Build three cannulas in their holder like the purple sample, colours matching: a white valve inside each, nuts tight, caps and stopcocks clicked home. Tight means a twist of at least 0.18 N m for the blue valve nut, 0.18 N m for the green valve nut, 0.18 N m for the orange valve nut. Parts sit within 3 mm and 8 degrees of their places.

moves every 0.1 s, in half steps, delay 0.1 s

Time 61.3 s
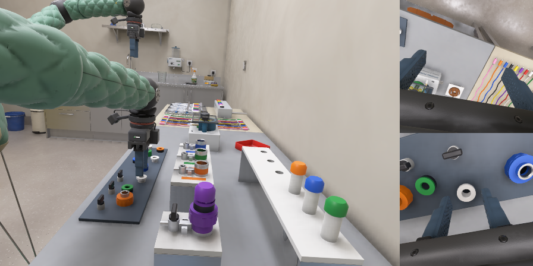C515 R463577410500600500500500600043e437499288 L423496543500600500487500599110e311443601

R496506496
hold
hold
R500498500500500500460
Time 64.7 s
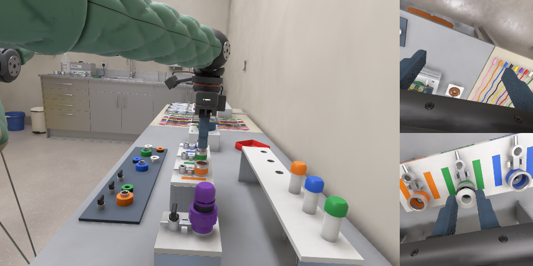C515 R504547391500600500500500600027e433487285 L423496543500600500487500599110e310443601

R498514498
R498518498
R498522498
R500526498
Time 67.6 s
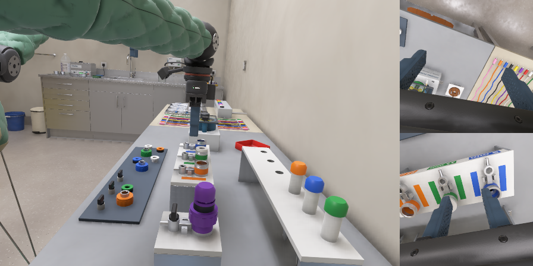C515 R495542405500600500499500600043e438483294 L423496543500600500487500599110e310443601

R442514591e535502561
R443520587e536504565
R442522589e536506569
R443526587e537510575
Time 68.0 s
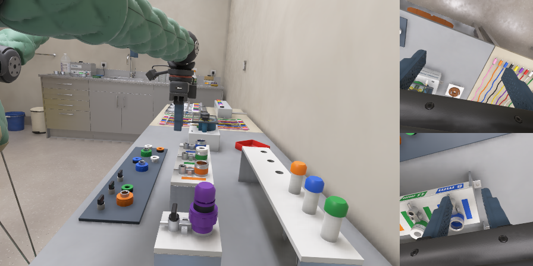C515 R484546424500600499500501600043e445482306 L423496543500600500487500599110e311443601

R444528589e535510575
R445528587e533510577
R445528587e531512580
R445530585e532520586
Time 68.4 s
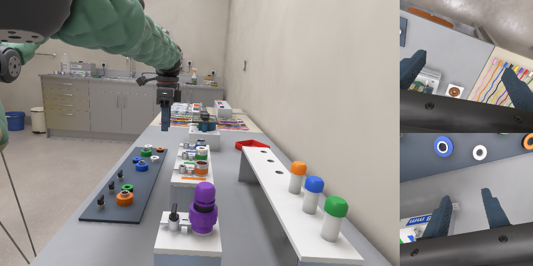C515 R473552443500600499500501600043e451483321 L423496543500600500487500599110e311443601

R443534587e530522588
R445536587e526518590
R447538583
R451536579502500500500
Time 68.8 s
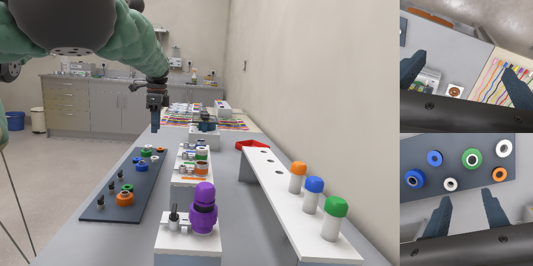C515 R462560461500600499500501600043e456486339 L423496543500600500487500599110e311443601

R454538572
R462536553
R475528534
R487514515
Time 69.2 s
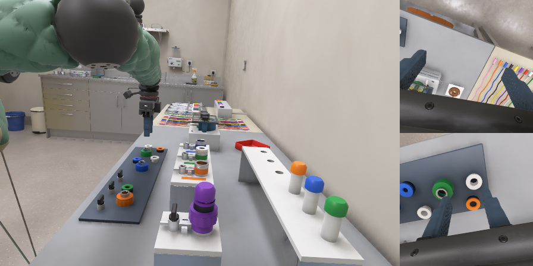C515 R453568475500600500500500600043e458490351 L423496543500600500487500599110e311442601

hold
hold
hold
R506520499
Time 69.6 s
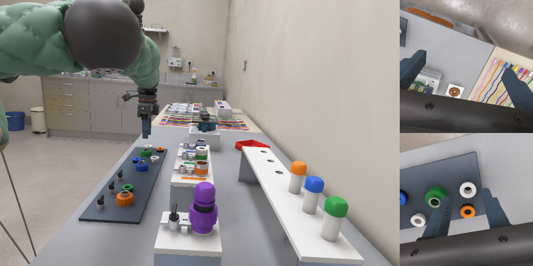C515 R452569477500600500500500600043e459491352 L423496543500600500487500599110e311442601

R510542501
R508550499e505534514
R504540498e503522516
R498524498e503516508
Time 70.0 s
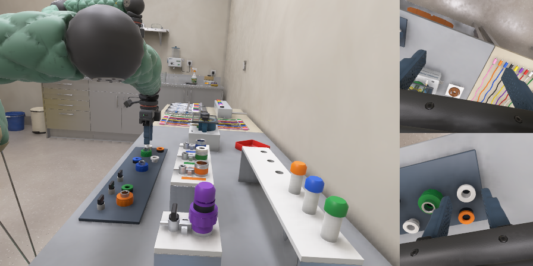C515 R454577477500600500499500600043e459495354 L423496543500600500487500599110e311442601

hold
hold
hold
R500498498500500500460
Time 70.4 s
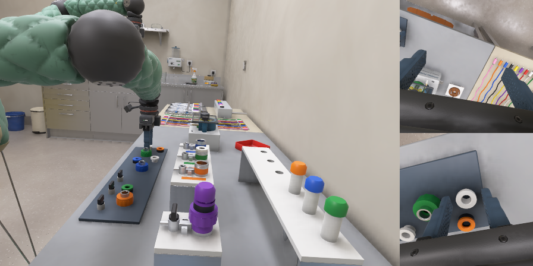C515 R454580477500600500499500600043e459496354 L423496543500600500487500599110e311442601

R500498498500500500460
R498498498500500500460
R498496498500500500472
R500492496
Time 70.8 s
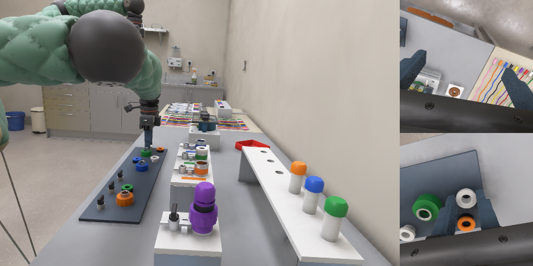C515 R454580477500600500499500600027e459496354 L423496543500600500487500599110e311442601

R505472490
R512452479
R528436457
R543432436
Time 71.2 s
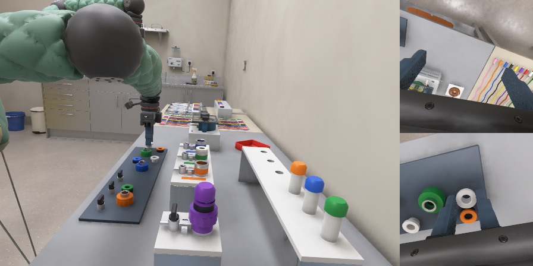C515 R456573474500600500499500600027e458492348 L423496543500600500487500599110e311442601

R555432421
R559440417e484478429
R563444414e482478429
R563446414
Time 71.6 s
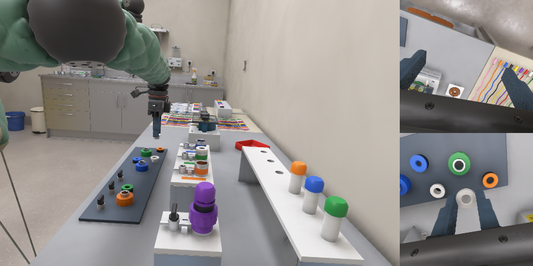C515 R468561458500600500499500600027e454486332 L423496542500600500487500599110e311442601

R563450412
R563454412
R564456410
R562462410e480494450
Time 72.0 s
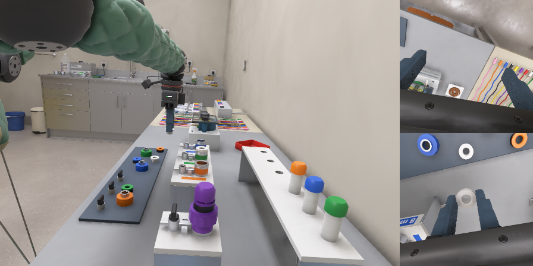C515 R481551440500600500499500600027e449484316 L423496543500600500487500599110e311442601

R564466410e478492450
R564468410
R563474412
R559482417
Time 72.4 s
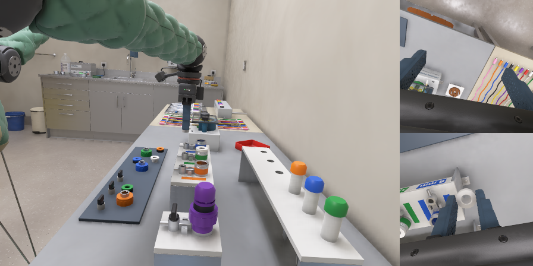C515 R495544422500600500499500600027e444483304 L423496543500600500487500599110e310443601

R545500436
R525514462
R509512483
R501502494
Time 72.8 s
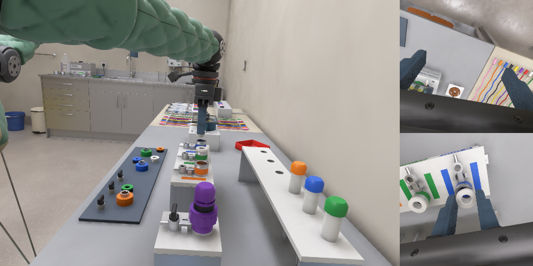C515 R503545411500600500499500600027e442485300 L423496543500600500487500599110e310443601

hold
hold
hold
hold
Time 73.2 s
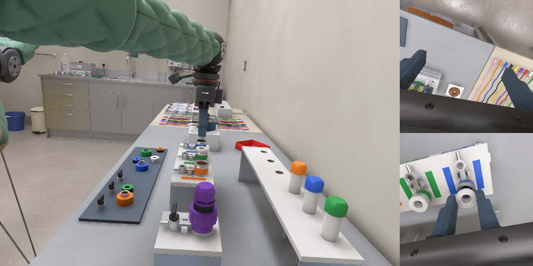C515 R503545411500600500499500600027e442485300 L423496543500600500487500599110e310443601

hold
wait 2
R498498496
R498500496
R498504498
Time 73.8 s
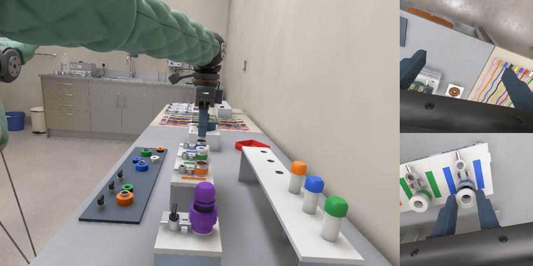C515 R503545410500600500500500600027e442485299 L423496543500600500487500599110e310443601

R498508498
R498510498
R498510498
R498510498
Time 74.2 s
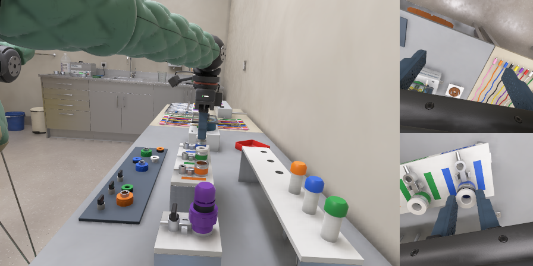C515 R503547410500600500500500600027e442486299 L423496543500600500487500599110e310443601

R498514498e507504511
R498520498e507508509
R500522498
R500526498
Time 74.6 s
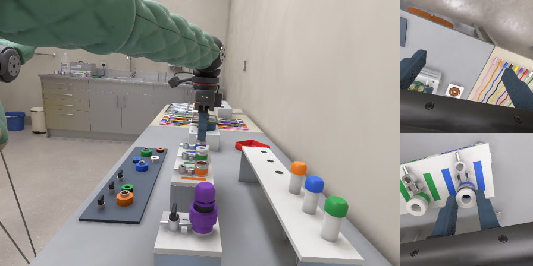C515 R503548411500600500499500600027e442486300 L423496543500600500487500599110e311442601

R498528496
R498532496
R498534496
R498534496
